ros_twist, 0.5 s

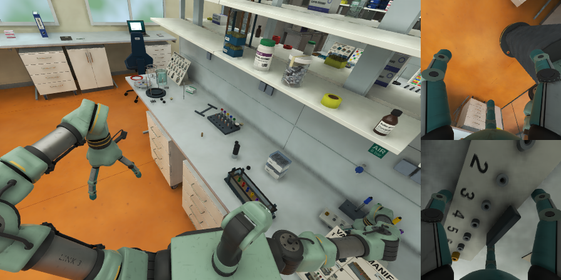R 149 -813 925, 0 0 -100, -51 86 0, 142, tips 0 -81 146, 72 42 146, -73 42 145. L 319 319 1366, 0 0 -100, 0 -100 0, 142, tips 0 82 147, 71 -41 147, -71 -41 147. Base. Camera -131 125 1903, 74 -21 -64, -18 -98 11

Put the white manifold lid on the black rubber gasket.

right_twist: {linear: {x: 0.000, y: 0.000, z: 0.000}, angular: {x: 0.00, y: 0.00, z: 0.00}}
right_gripper: {position: 0.132}
right_thumb: {thumb_x: 0.000, thumb_y: 0.005, thumb_z: 0.001}
right_index: {index_x: -0.014, index_y: -0.009, index_z: 0.001}
right_middle: {middle_x: 0.016, middle_y: -0.008, middle_z: 0.001}
left_twist: {linear: {x: 0.000, y: 0.000, z: 0.000}, angular: {x: 0.00, y: 0.00, z: 0.00}}
left_gripper: {position: 0.142}
left_thumb: {thumb_x: 0.000, thumb_y: 0.000, thumb_z: 0.000}
left_index: {index_x: 0.000, index_y: 0.000, index_z: 0.000}
left_middle: {middle_x: 0.000, middle_y: 0.000, middle_z: 0.000}
cmd_vel: {linear: {x: 0.000, y: 0.000}, angular: {z: 0.000}}
